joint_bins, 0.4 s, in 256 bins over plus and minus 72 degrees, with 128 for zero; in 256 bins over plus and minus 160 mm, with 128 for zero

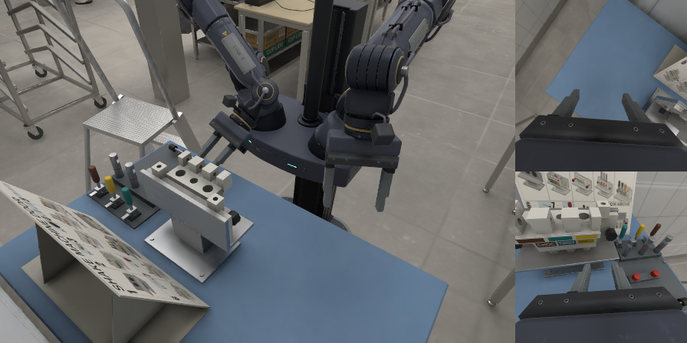R joints -21 38 32 120 -100 75 115, 462 -25 140, 80 -22 -56, -15 -98 16, 38. L joints -12 10 -18 83 -26 68 28, 496 368 266, 29 17 -94, 50 -86 0, 80. Torso joints 499. Base. Camera 941 491 710, -60 -45 -66, -60 80 0

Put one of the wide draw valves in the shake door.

156 112 130 120 152 103 84 83 128 128 128 128 128 128 128 185 128 128 128 128
